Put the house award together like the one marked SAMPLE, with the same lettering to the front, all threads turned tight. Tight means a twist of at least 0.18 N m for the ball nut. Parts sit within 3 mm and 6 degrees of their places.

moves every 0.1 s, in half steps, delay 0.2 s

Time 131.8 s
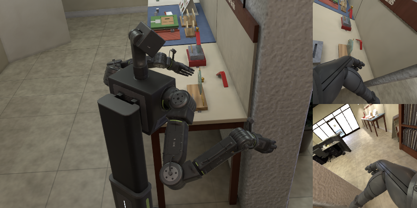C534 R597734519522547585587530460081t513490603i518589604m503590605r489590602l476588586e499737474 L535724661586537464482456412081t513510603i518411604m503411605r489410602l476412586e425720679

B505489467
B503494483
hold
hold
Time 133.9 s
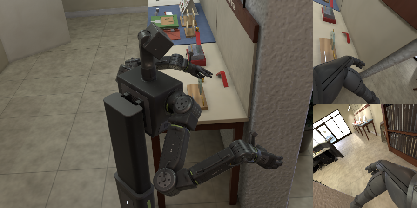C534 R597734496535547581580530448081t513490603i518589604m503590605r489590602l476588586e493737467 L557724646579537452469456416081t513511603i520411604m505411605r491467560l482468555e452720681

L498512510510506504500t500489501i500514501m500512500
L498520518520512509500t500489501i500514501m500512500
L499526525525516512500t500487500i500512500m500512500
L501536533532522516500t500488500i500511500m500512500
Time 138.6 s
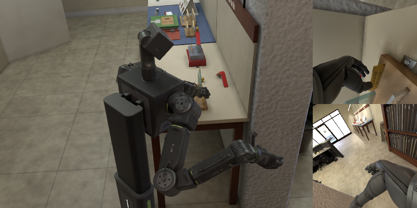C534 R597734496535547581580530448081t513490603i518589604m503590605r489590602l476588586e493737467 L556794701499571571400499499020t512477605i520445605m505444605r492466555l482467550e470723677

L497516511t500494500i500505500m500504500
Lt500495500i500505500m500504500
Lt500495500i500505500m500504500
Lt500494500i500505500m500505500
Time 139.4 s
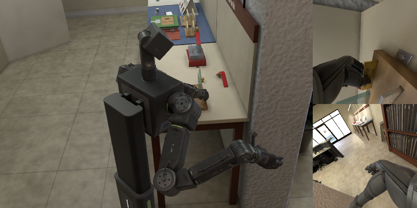C534 R597734496535547581580530448081t513490603i518589604m503590605r489590602l476588586e493737467 L556800705499571571400499500001t512467606i521453606m505453606r492466555l482467550e471726675

L499486499t502484494i499506497m500503497l501500498
L499472499i499507497m499505497r500500497
L499456499m499507497l501500498
L497446500r500500498e488466517
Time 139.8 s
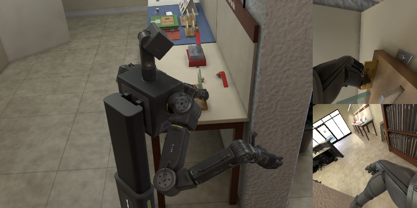C534 R597734496535547581580530448081t513490603i518589604m503590605r489590602l476588586e493737467 L556800705499571571400499500000t512465605i520454606m506452605r492466554l482467549e471726675

L497448500r500500498l500500498e490466515
L497456500e493472513
L499472499t501487495r500500498l500500498e496484507
Le497494503
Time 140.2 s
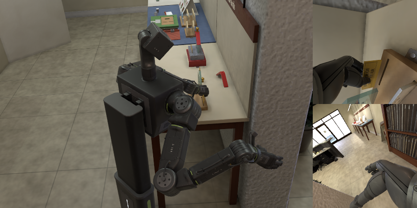C534 R597734496535547581580530448081t513490603i518589604m503590605r489590602l476588586e493737467 L556792705499571571400499500000t513465605i521454605m505453605r492466552l483467547e469721678

Lr500500498l500499498
L497498500
hold
Lr500499499l500499499
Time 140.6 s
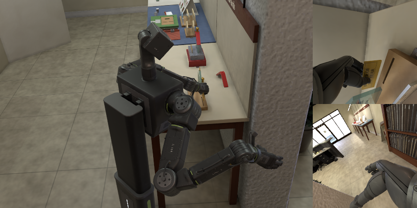C534 R597734496535547581580530448081t513490603i518589604m503590605r489590602l476588586e493737467 L556788705499571571400499500000t512465605i521454605m505453605r492467549l482467545e468719679

L490496504501500499500
L477494508
L453490517503500497500
L424484528r500499499l500499499
L399480538503500497500e406474520
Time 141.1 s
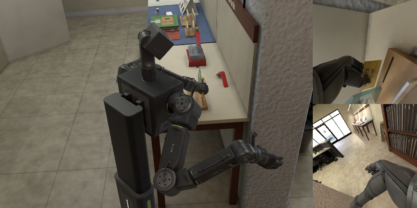C534 R597734496535547581580530448081t513490603i518589604m503590605r489590602l476588586e493737467 L555788706499570571400500500000t512465605i521454605m505453605r492466548l482465544e467719679

L384476544504500496500e395468517
L376476546504500496500
L374478548504500496500
L374480548506500497500
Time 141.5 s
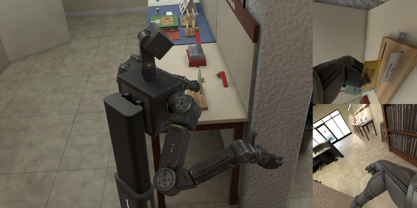C534 R597734496535547581580530448081t513490603i518589604m503590605r489590602l476588586e493736467 L540785712501569572400501500000t512465605i521454605m505453605r492465547l482464543e452715682

L374486548506500497500
L371494548506498497500
L373502549504498496500
L373510549506500494500
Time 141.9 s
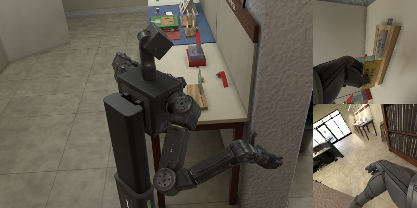C534 R597734496535547581580530448081t513490603i518589604m503590605r489590602l476588586e493737467 L519782720503567574400504500000t512465605i521454605m505453605r492465547l482464543e432711681

L376518549507500496500
L380524548507500496500
L390528544506500497500
L413534533
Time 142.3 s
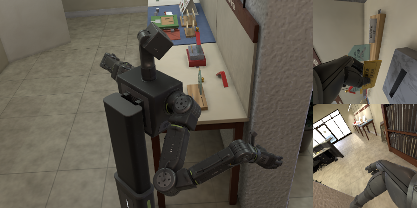C534 R597734496535547581580530448081t513490603i518589604m503590605r489590602l476588586e493737467 L497783728504564577400507500000t512465605i521454605m505453605r492465547l482464543e417708677

L449536518
L479532507501500499500
hold
hold
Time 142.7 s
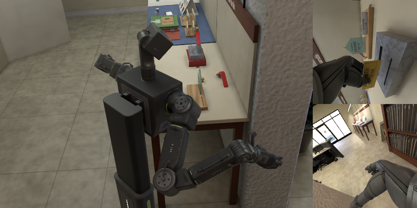C534 R597734496535547581580530448081t513490603i518589604m503590605r489590602l476588586e493737467 L481788735505562578400508500000t512465605i521454605m505453605r492465547l482464543e412708674

hold
hold
hold
hold
L501500499
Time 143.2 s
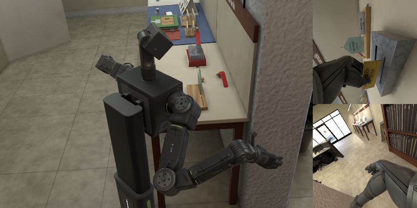C534 R597734496535547581580530448081t513490603i518589604m503590605r489590602l476588586e493737467 L480791735505562579400509500000t512465605i521454605m505453605r492465547l482464543e413710674

hold
hold
L501498499
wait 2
Lt502487495i497508497m500508496r499499499
hold
L500504497500498500500
L500510494
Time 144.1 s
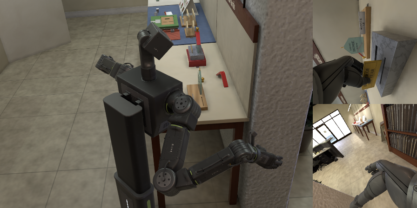C534 R597734496535547581580530448081t513490603i518589604m503590605r489590602l476588586e493737467 L481791735505562579400509500000t512465605i521454605m505453605r492465547l482464543e413710674

L500514494
L502514496
L500514497e510502504
L500512497
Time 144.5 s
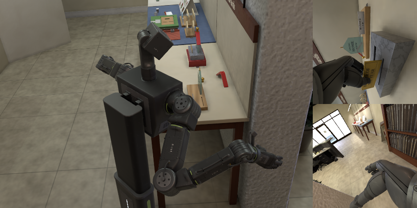C534 R597734496535547581580530448081t513490603i518589604m503590605r489590602l476588586e493737467 L481792734505562579400509499000t512466605i519454605m506453605r491464547l481464543e413711674

Li499507498m499507497
L501504499
hold
hold
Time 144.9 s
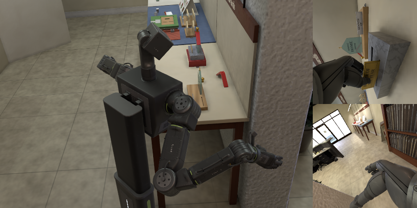C534 R597734496535547581580530448081t513490603i518589604m503590605r489590602l476588586e493737467 L481794734505562579400509499000t512466605i520454605m506453605r491464547l481464543e415711675

L499498499
hold
L500498497499498499500
L499500496494498497500
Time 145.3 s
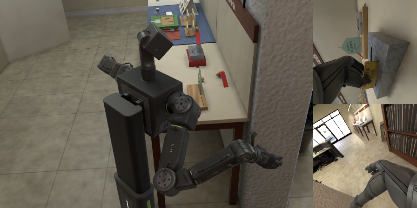C534 R597734496535547581580530448081t513490603i518589604m503590605r489590602l476588586e493737467 L481795734505562579400509499000t512466605i520455606m506453605r491464547l481464543e415711675

L499504496489498497500
L499506499484500498500
L500508503483500500500
L498508504484500501500
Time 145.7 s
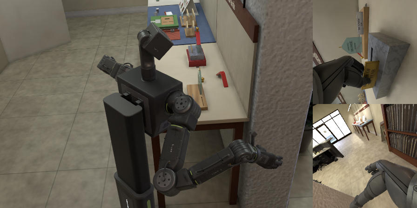C534 R597734496535547581580530448081t513490603i518589604m503590605r489590602l476588586e493737467 L481795734505564577401510498000t512466605i520455606m506453605r491464547l481464543e415711675

L500506503489500500500t501493498i499503499m499504498
Lt500501500i500501500m500501500
Li500499500m500499500
L500502500t500501500i500498500m500498500
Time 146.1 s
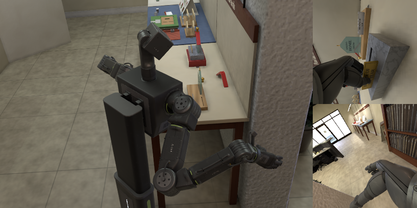C534 R597734497535547581580530448081t513490603i518589604m503590605r489590602l476588586e493737467 L481797734505571571401510497000t512466605i520454606m506453605r491464547l481464543e415711675

Lt500501500i500497500m500497500
Lt500502500i500497500m500497500
Lt501508500i500493500m500493500r500501503l501502502
Lt501507500m500495500l500501502
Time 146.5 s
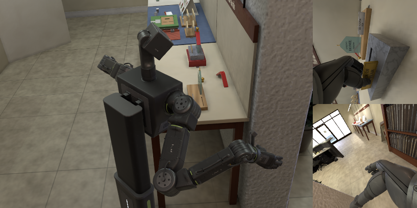C534 R597734496535547581580530448081t513490603i518589604m503590605r489590602l476588586e493737467 L481797734505571570401510497004t512468605i520452606m505451605r491464547l481464543e416711675

Li500496500m500497500r500502506l500501504
Lr500501503l500501502
Ll501502503
Lr500500502l501501503
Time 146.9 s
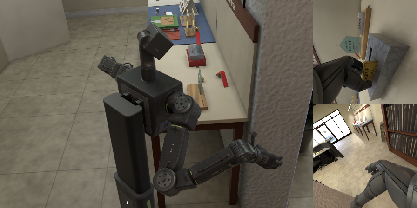C534 R597734496535547581580530448081t513490603i518589604m503590605r489590602l476588586e493737467 L481797734505571570401510497016t513475605i520446606m506446605r491465550l481466545e416712675

Ll501501503
Ll500500502
Lr500500502
Ll500500501
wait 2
L499484490t500502500i500498500m500498500
L501468480t500501500m500499500
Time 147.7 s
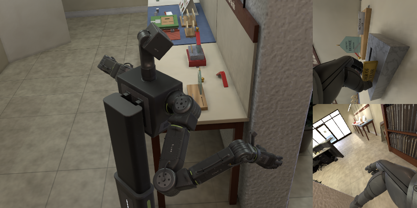C534 R597734496535547581580530448081t513490603i518589604m503590605r489590602l476588586e493737467 L481797734505571570401510497017t513475605i520446606m506446605r491466555l482468550e416712675

L516446474501500501500t500507500i500493500m500493500
L540434473500502503500
L575434484500502503500
L606442496501502504500t500503499
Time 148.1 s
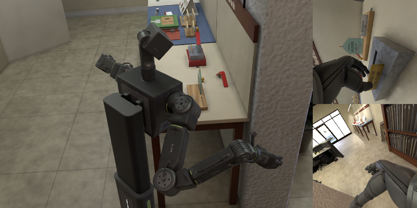C534 R597734497535547581580530448081t513490603i518589604m503590605r489590602l476588586e493737467 L482791731505571570401510497024t513479605i520442606m506442605r491466555l482468550e413709674

L626448505501502504500
L631450508501502507500
L631448508e594488535
L631448508501502504500e602482532
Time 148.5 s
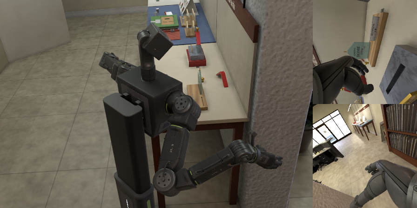C534 R597734496535547581580530448081t513490603i518589604m503590605r489590602l476588586e493737467 L500781731504571570400507498031t512483604i520439606m506439605r491466555l482468550e418707677

L631446508501500504500e612476528
L631448508503500506500
L631448508503500506500
L629450508503502506500
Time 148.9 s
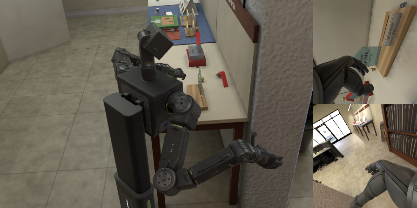C534 R597734497535547581580530448081t513490603i518589604m503590605r489590602l476588586e493736467 L523773733502571571400504499032t512483604i520439606m506439605r491466555l482468550e435704683

L626460507501502504500
L619472506501502504500
L595484504
L568492502
